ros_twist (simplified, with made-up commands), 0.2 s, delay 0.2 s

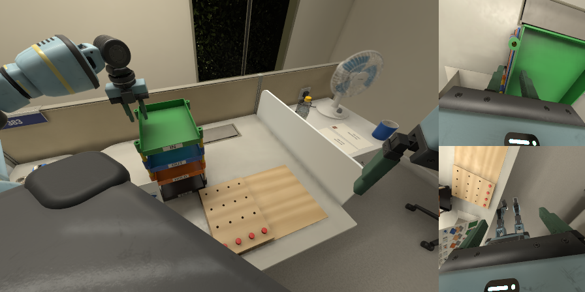R 347 -116 454, 0 0 -100, 0 -100 0, 110. L 401 551 318, 1 1 -100, 79 -61 0, 35. Base. Head 32 44. Camera 129 44 658, 61 38 -69, 53 -85 0

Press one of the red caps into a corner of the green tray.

right_twist: {linear: {x: 0.000, y: 0.000, z: 0.000}, angular: {x: 0.00, y: 0.00, z: 0.00}}
right_gripper: {position: 0.110}
left_twist: {linear: {x: -0.057, y: -0.206, z: 0.022}, angular: {x: 0.00, y: 0.00, z: 0.00}}
left_gripper: {position: 0.035}
cmd_vel: {linear: {x: 0.000, y: 0.000}, angular: {z: 0.00}}
head: {pan: 0.00, tilt: 0.00}
